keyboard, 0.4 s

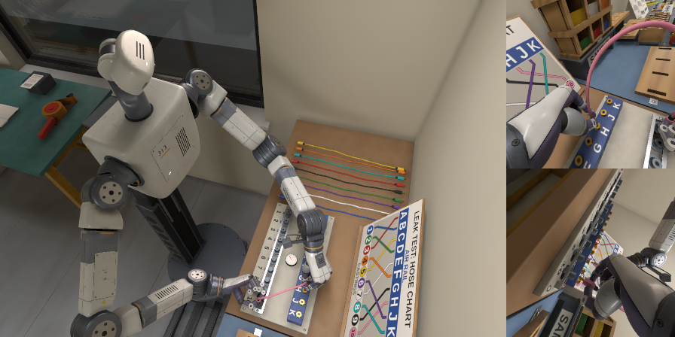R -65 1142 284, 72 28 -64, 66 1 75, 2, tips 21 34 106, 19 57 107, 6 45 62, -10 43 56, -22 42 51. L 81 1101 323, -32 93 -19, -51 0 86, 0, tips 14 -39 125, 16 -55 127, 6 -44 66, -10 -42 58, -21 -41 53. Base. Camera 1203, -7 81 58, 100 8 0

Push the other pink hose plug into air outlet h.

R> f8 s2 x2 L> f8 k1 j2
